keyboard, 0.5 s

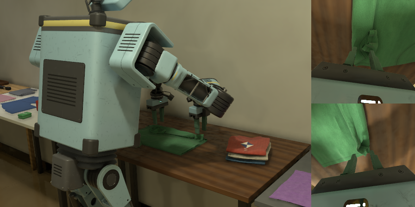R 188 567 1627, 1 100 3, 72 -2 69, 40. L -10 565 1793, 2 100 2, -73 3 -69, 37. Base. Camera 1408, -1 26 97, 100 5 0

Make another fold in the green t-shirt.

R> d2 f7 w3 k1 q5 j1 L> d2 f7 w2 k1 q4
